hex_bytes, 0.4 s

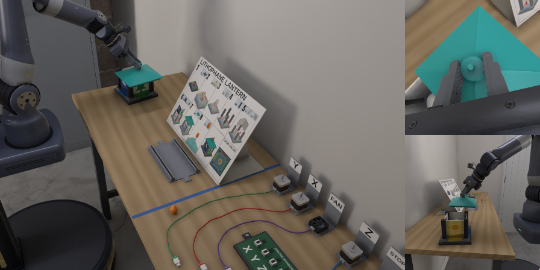R -231 648 1341, 65 76 3, 6 -1 -100, 27. Base. Camera 850, 3 59 80, 100 -5 0

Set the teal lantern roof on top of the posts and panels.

77E3C470D84B77B7CEDB2800800800
